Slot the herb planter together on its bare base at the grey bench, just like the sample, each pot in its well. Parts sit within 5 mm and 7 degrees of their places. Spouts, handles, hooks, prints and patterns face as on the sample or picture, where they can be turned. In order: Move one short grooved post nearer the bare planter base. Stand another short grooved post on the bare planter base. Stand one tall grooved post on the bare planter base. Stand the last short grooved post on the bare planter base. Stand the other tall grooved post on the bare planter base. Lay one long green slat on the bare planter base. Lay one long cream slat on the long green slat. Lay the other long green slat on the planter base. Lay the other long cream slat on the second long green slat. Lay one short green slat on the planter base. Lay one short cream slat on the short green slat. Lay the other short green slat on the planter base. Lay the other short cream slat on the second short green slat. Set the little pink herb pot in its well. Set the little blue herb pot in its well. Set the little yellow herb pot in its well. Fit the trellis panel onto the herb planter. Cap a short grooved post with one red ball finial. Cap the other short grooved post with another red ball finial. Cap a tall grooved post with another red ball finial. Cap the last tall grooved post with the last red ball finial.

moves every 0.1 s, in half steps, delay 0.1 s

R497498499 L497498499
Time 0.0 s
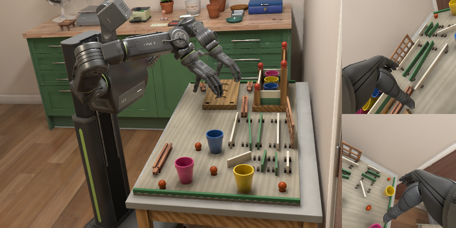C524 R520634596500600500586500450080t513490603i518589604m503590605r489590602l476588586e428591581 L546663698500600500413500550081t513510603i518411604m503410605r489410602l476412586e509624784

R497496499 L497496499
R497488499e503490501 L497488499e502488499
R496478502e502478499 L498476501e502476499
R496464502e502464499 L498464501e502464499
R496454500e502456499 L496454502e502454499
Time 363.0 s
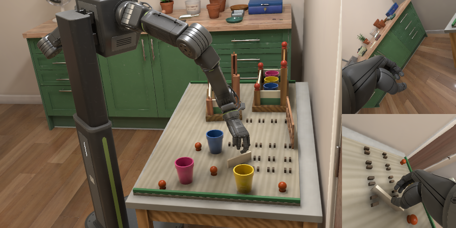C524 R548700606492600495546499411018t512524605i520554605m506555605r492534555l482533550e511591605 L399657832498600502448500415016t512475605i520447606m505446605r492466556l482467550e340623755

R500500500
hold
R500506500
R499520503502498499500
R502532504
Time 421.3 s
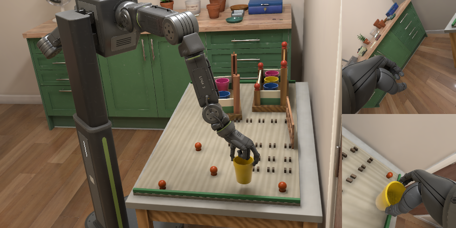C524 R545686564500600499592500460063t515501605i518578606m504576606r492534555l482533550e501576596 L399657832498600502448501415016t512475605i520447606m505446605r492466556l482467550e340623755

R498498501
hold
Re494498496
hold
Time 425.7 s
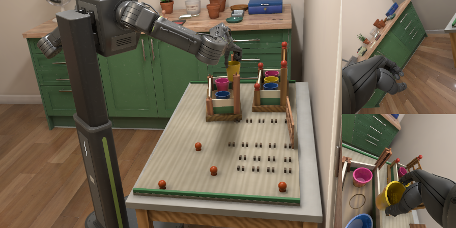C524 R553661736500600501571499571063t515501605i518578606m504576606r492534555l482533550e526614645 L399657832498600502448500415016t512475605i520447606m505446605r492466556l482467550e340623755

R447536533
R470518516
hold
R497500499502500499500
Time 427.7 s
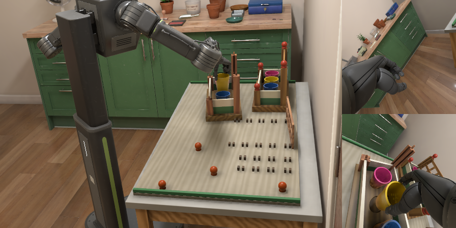C524 R544680742500600500571500571063t515501605i518578606m504576606r492534555l482533550e521624650 L399657832498600502448500415016t512475605i520447606m505446605r492466556l482467550e340623755

R499560498e487518510
R499540498
R498520496
hold
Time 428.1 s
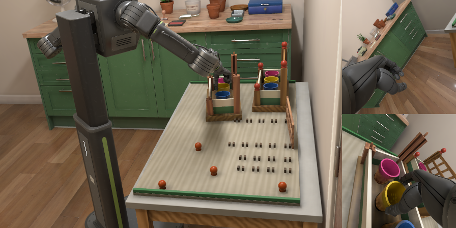C524 R544690742500600500571500571063t515501605i518578606m504576606r492534555l482533550e519626652 L399657832498600502448500415016t512475605i520447606m505446605r492466556l482467550e340623755

hold
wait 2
Rt499500500i500498500m500499500
Rt500501500i500501500m500500501
Rt500499500m500501500
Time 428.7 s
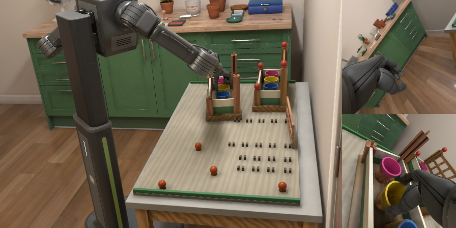C524 R544691742500600501571499571063t515501605i518578606m504576606r492534555l482533550e519627652 L399657832498600502448500415016t512475605i520447606m505446605r492466556l482467550e340623755

Rt500499500i500503500m500501500
Rt500498500i500503500m500502499
Rt500497500i500503500m500503500
Rt499495500i501505500m500508500
Ri501503500m501507500
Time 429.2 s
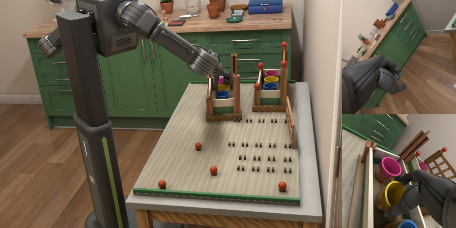C524 R544691742500600501571499571071t514497604i518582606m504579606r492534555l482533550e519627652 L399657832498600502448500415016t512475605i520447606m505446605r492466556l482467550e340623755

Rt499497500
Rt499499500i501500500
Rm501500500
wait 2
R499476498t500505500i500495500m500495500
R501450497t500511500i500490500m500490500
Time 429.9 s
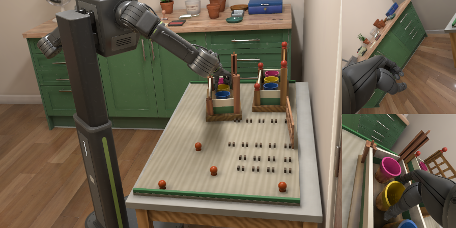C524 R544691742500600501571500571079t513494604i520585606m505585606r492534555l482533550e519626652 L399657832498600502448500415016t512475605i520447606m505446605r492466556l482467550e340623755

R507420490502504499500t500511500i500490500m500489500
R514404478503512501500t500510500i500490500m500489500
R526392461503518503500t500511500i500490500m500488500
R536390448504524505500t500511500i500490500m500488500e522448452
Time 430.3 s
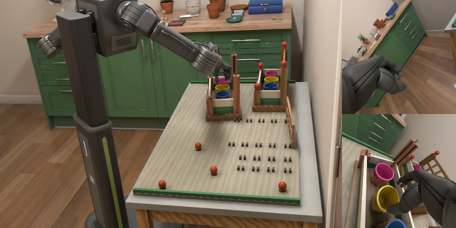C524 R546677740500600502574499567052t513507605i520572606m505572606r492534555l482533550e522621647 L399657832498600502448500415016t512475605i520447606m505446605r492466556l482467550e340623755

R547396434504526505500t500510500i500490500m500488500e520442444
R557408423504528505500t500509500i500495500m500494500
R565422412504526505500t500503500i500494500m500496500
R569434406506526504500i500498500
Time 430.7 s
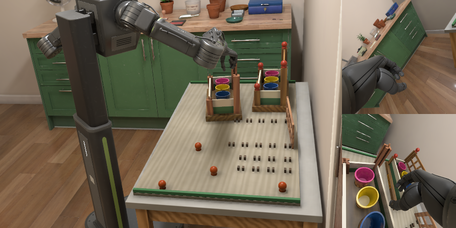C524 R553661730498600504582499557030t513518605i520562606m505559606r492534555l482533550e524613639 L399657832498600502448500415016t512475605i520447606m505446605r492466556l482467550e340623755

R574448402506526504500t500505499i500495499m500496499l500500499
R576460397506528504500t500502500i500498500m500499500l500500499
R579472395506528504500l500500501
R578484393505528502500l500500501
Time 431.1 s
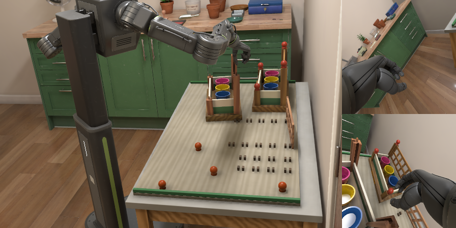C524 R566651713497600509591499542023t513521604i520557605m505556605r492534555l482533550e523605627 L399657832498600502448500415016t512475605i520447606m505446605r492466556l482467550e340623755

R578496393505526502500m500501500
R578504393507526501500
R578516393507526501500e485474467
R577526396507528501500
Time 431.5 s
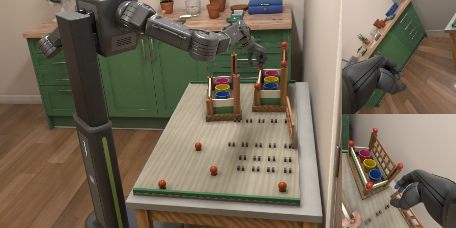C524 R582650692497599514597500525024t513521605i520557606m505558606r492534555l482533550e519598616 L399657832498600502448500415016t512475605i520447606m505446605r492466556l482467550e340623755

R574538397506528499500
R572550403506528499500
R565566408504528500500
R561580417506528499500
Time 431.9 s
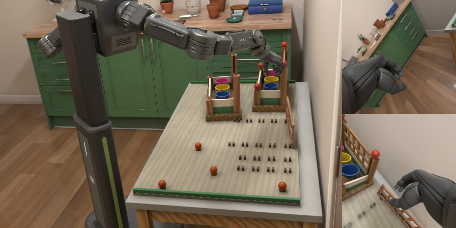C524 R594656676499598518599500510024t513521605i520557606m505558605r492534555l482533550e518598614 L399657832498600502448500415016t512475605i520447606m505446605r492466556l482467550e340623755

R552594427506528499500
R543600440505526497500
R530590455504522498500
R519572469502516499500
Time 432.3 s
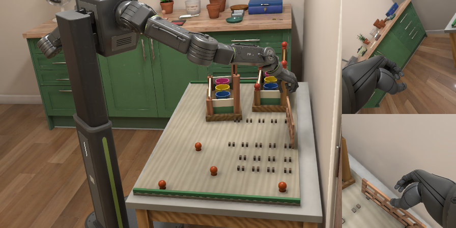C524 R604671662501597522600500493024t513521605i520557606m505558606r492534555l482533550e518604618 L399657832498600502448500415016t512475605i520447606m505446605r492466556l482467550e340623755

R510544484502510499500
hold
hold
hold
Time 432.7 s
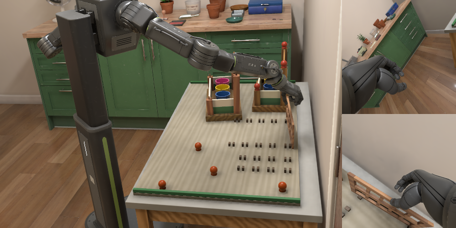C524 R607681658503597524599500486024t513521605i520557606m505558605r492534555l482533550e519609623 L399657832498600502448500415016t512475605i520447606m505446605r492466556l482467550e340623755

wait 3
R498498501
hold
hold
R497516503
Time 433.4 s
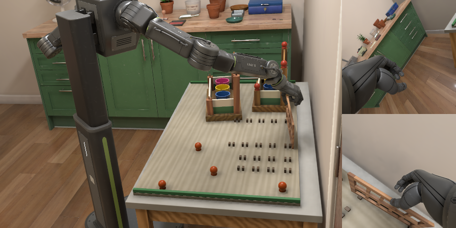C524 R607681658504597524599500486024t513521605i520557606m505558605r492534555l482533550e519610623 L399657832498600502448500415016t512475605i520447606m505446605r492466556l482467550e340623755

R497534503500502500500
R496544502
R498540501
R497526499
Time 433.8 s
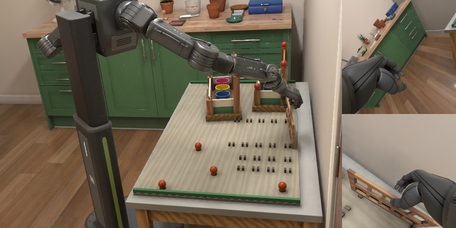C524 R607686659504597524599500485024t513521605i520557606m505558605r492534555l482533550e519612626 L399657832498600502448500415016t512475605i520447606m505446605r492466556l482467550e340623755

hold
hold
hold
Rt500508500i498495500m498495500
Rt501510500i498490500m498489500
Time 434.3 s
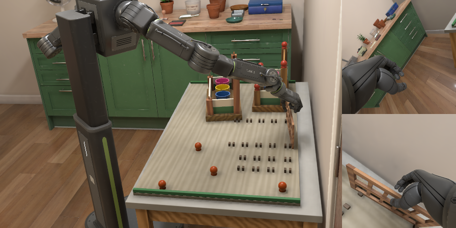C524 R607689659504597524599500485024t513521605i519557606m505558606r492534555l482533550e519614628 L399657832498600502448500415016t512475605i520447606m505446605r492466556l482467550e340623755

Ri499489499m499489500
Ri499491498
hold
Rt500504499i499493498m500497499
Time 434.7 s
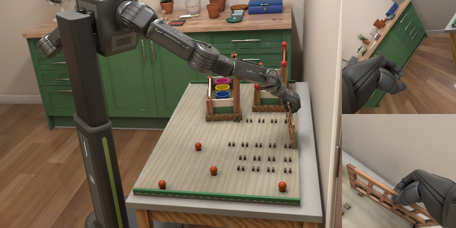C524 R607689659504597524599500485006t514528605i518547605m503547606r492534555l482533550e519614628 L399657832498600502448500415016t512475605i520447606m505446605r492466556l482467550e340623755

Rt500506498i500491497m500496498
Rt500508497i500490497m500495498
Rt500510496i500489496m500496498
Rt500513495i499490495m500497498
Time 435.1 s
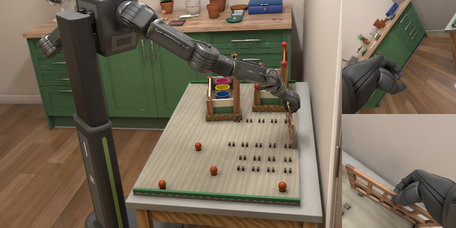C524 R607689659504597524599500485004t513528605i518544605m503545605r492534555l482533550e519614628 L399657832498600502448500415016t512475605i520447606m505446605r492466556l482467550e340623755

Rt500516494i498492496m500498498
hold
hold
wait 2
R497484499
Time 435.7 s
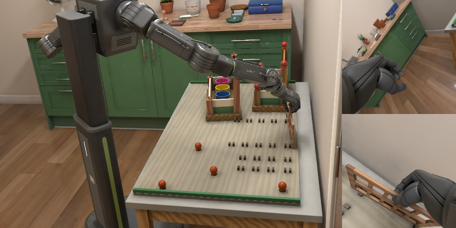C524 R607689659504597524599500485003t512529604i517544605m503545604r492534555l482533550e519614628 L399657832498600502448500415016t512475605i520447606m505446605r492466556l482467550e340623755

R498470501
R498458501e502472477
R499456498
R497468499
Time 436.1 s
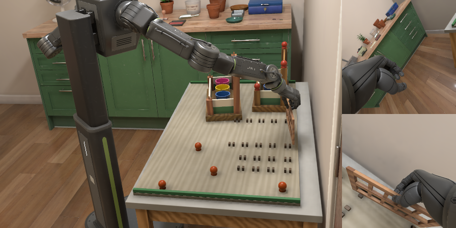C524 R607684659504597523599500485003t512529604i517544605m503545604r492534555l482533550e519610625 L399657832498600502448500415016t512475605i520447606m505446605r492466556l482467550e340623755

R497482499
hold
hold
hold
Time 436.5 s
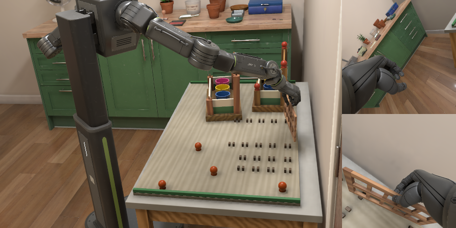C524 R607682659504597524599500485004t512529604i517544605m503546605r492534555l482533550e519609623 L399657832498600502448500415016t512475605i520447606m505446605r492466556l482467550e340623755

R496480500
R493458503
R485428507
R481404511
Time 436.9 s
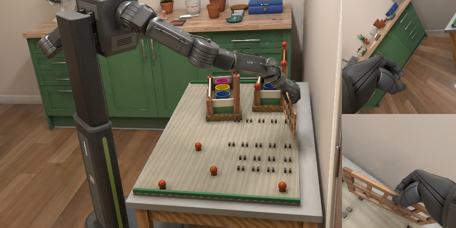C524 R606676659504597523599500485004t512529604i517544605m503546605r492534555l482533550e519606620 L399657832498600502448500415016t512475605i520447606m505446605r492466556l482467550e340623755

R477388517
R473382523
R469382532
R463384539
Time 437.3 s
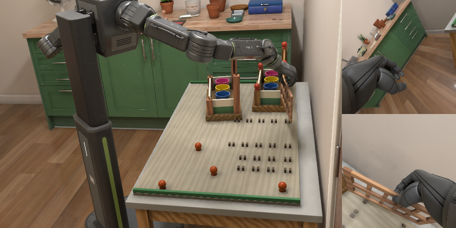C524 R602656663504597523599499485004t512529604i517544605m503546605r492534555l482533550e517597613 L399657832498600502448500415016t512475605i520447606m505446605r492466556l482467550e340623755

R459388550503500501500
R454396559
R450404567
R447412575
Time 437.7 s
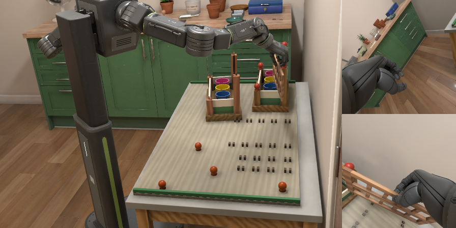C524 R595637673505597524599499484004t512529604i517544605m503546605r492534555l482533550e517592611 L399657832498600502448500415016t512475605i520447606m505446605r492466556l482467550e340623755

R444424583501498502500
R441434591e528502538
R440446598e532504545
R438454604501500502500e538490553
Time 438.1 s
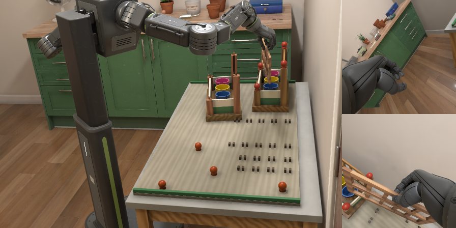C524 R586626686504597524599500485004t512529604i517544605m503546605r492534555l482533550e519593615 L399657832498600502448500415016t512475605i520447606m505446605r492466556l482467550e340623755

R438466608e544458557
R438476608e545430559
R440488607501500502500e544426570
R441494607e539428579 Le500496500
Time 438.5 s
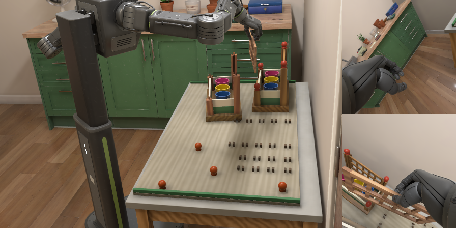C524 R574621708503597525599501484004t512529604i517544605m503546605r492534555l482533550e529584628 L399657832498600502448500415016t512475605i520447606m505446605r492466556l482467550e340623755

R444504608e534438592
R448514608e530448598
R456522604502500499500e524458604
R463528596e516456605
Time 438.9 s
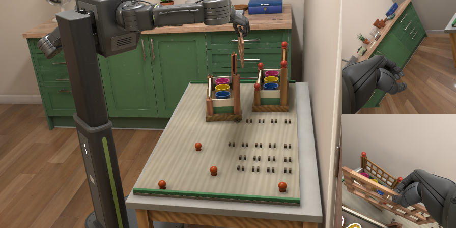C524 R566623726503597525599501484004t512529604i517544605m503546605r492534555l482533550e534576640 L399657832498600502448500415016t512475605i520447606m505446605r492466556l482467550e340623755

R474528576e508462589
R483522554e502470567
R491512528e500482538
hold
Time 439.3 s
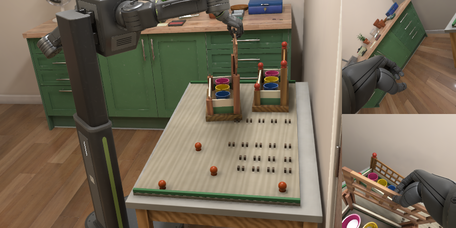C524 R562628740503597525599501484004t512529604i517544605m503546605r492534555l482533550e536568658 L399657832498600502448500415016t512475605i520447606m505446605r492466556l482467550e340623755

hold
hold
hold
R497498499
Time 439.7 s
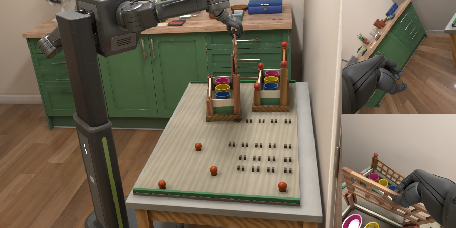C524 R562628740503597526599501484004t512529604i517544605m503546605r492534555l482533550e536568658 L399657832498600502448500415016t512475605i520447606m505446605r492466556l482467550e340623755

hold
hold
R498498496
hold
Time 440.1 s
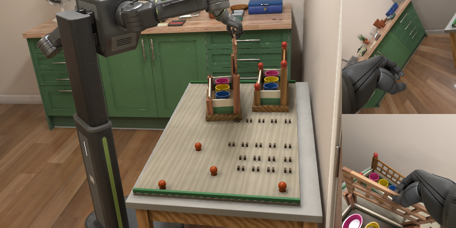C524 R562628740503597526599501484004t512529604i517544605m503546605r492534555l482533550e536568658 L399657832498600502448500415016t512475605i520447606m505446605r492466556l482467550e340623755

R498498496
hold
hold
R498502496
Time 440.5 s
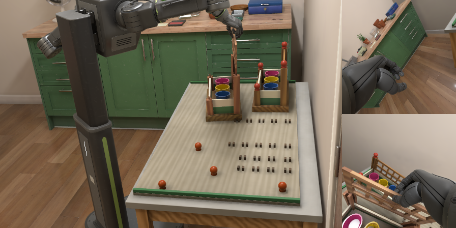C524 R562628740503597526599501484004t512529604i517544605m503546605r492534555l482533550e536568658 L399657832498600502448500415016t512475605i520447606m505446605r492466556l482467550e340623755

R497508495500502500500e499492507
R497512495499502498500e499490507
R497514495499502498500e499490512
R498514496e499492512
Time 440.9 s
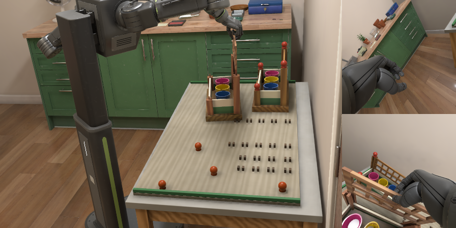C524 R562630740504597525599500484004t512529604i517544605m503546605r492534555l482533550e535567659 L399657832498600502448500415016t512475605i520447606m505446605r492466556l482467550e340623755

R500512496e498488510
R499510498e498488510
R498508496e498490510
R498510496
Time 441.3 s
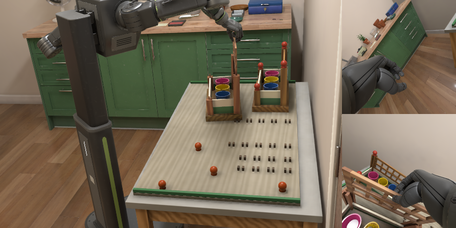C524 R562632740504597525599500483004t512529604i517544605m503546605r492534555l482533550e535565661 L399657832498600502448500415016t512475605i520447606m505446605r492466556l482467550e340623755

R498508496
R499506498
R499502498
hold
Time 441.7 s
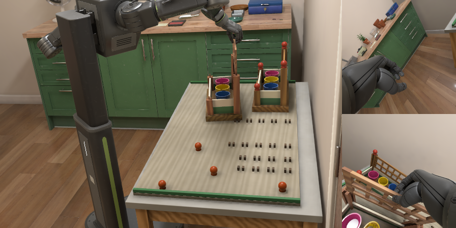C524 R562634740504597525599500483004t512529604i517544605m503546605r492534555l482533550e535565661 L399657832498600502448500415016t512475605i520447606m505446605r492466556l482467550e340623755

hold
hold
hold
R500498496
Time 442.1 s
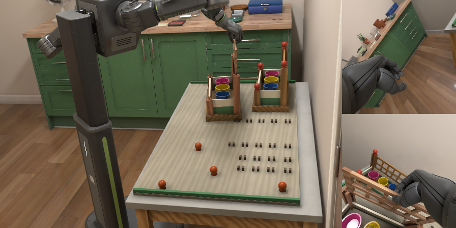C524 R562634740504597525599500483004t512529604i517544605m503546605r492534555l482533550e535565661 L399657832498600502448500415016t512475605i520447606m505446605r492466556l482467550e340623755

hold
hold
hold
R497500499498502501500
R498502501
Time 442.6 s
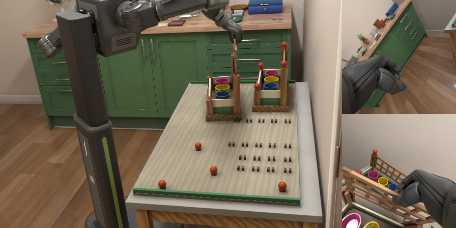C524 R562634739504597525599500483004t512529604i517544605m503546605r492534555l482533550e535565661 L399657832498600502448500415016t512475605i520447606m505446605r492466556l482467550e340623755

R498504501497500499500
R500502500497500499500
R500502500
R498502501498500501500
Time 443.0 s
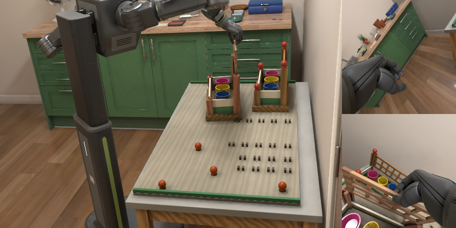C524 R562635740504597523598500483004t512529604i517544605m503546605r492534555l482533550e535565663 L399657832498600502448500415016t512475605i520447606m505446605r492466556l482467550e340623755

R497502499
R498502496
R497502495502500499500
R497504495
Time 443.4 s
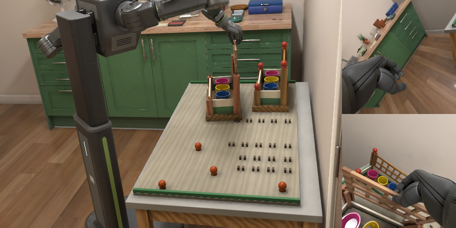C524 R562635740504597523599500483004t512529604i517544605m503546605r492534555l482533550e535566663 L399657832498600502448500415016t512475605i520447606m505446605r492466556l482467550e340623755

R500504496
R501502497502500499500
R498502496
R497502497
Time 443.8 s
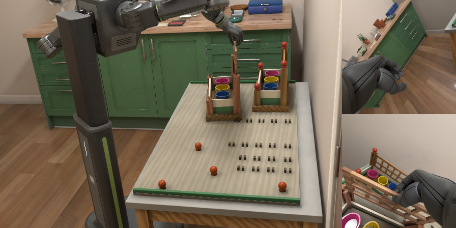C524 R562636740504597524599500483004t512529604i517544605m503546605r492534555l482533550e535566662 L399657832498600502448500415016t512475605i520447606m505446605r492466556l482467550e340623755

R497504497
R498504496
R500506496
R500508496503500501500
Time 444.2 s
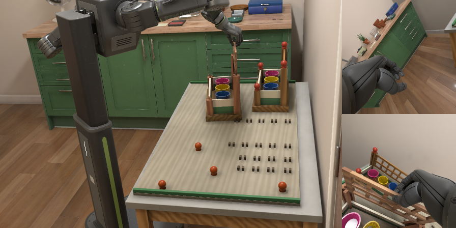C524 R562637740505597524599500483004t512529604i517544605m503546605r492534555l482533550e535567662 L399657832498600502448500415016t512475605i520447606m505446605r492466556l482467550e340623755

hold
hold
hold
R497514499
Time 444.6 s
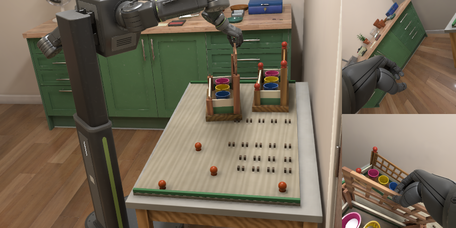C524 R562638739504597525599500483004t512529604i517544605m503546605r492534555l482533550e536568662 L399657832498600502448500415016t512475605i520447606m505446605r492466556l482467550e340623755

R497530499
R497546499e502520514
R497550499
R497552497
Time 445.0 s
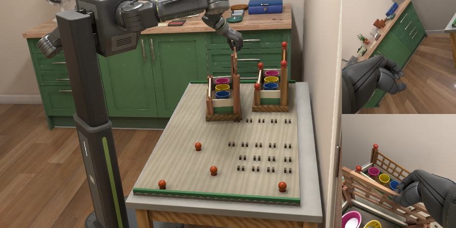C524 R562644740504597525599500483004t512529604i517544605m503546605r492534555l482533550e536570663 L399657832498600502448500415016t512475605i520447606m505446605r492466556l482467550e340623755

R497552497
R497550497
R497550499
R497550499e499528518
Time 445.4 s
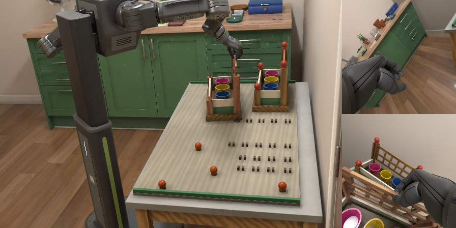C524 R561654740504597525599500483004t512529604i517544605m503546605r492534555l482533550e536575665 L399657832498600502448500415016t512475605i520447606m505446605r492466556l482467550e340623755

R497550499501500497500e499524516
R497542497
R497530499
R497516499500500500500
